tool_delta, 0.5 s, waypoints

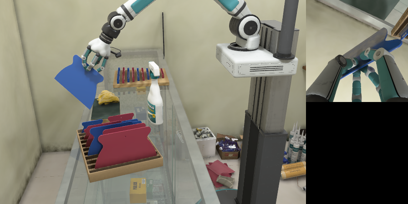R -307 430 1388, -57 82 -5, -35 -30 -88, 1, tips 0 -8 145, 24 -9 146, 6 6 143, -6 6 143, -24 -9 146. Base. Camera 696, -1 40 92, 100 2 0

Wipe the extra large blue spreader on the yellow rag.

R497496499500500500499t500511493i502503500m491491492r509491492l500502500 B500499500
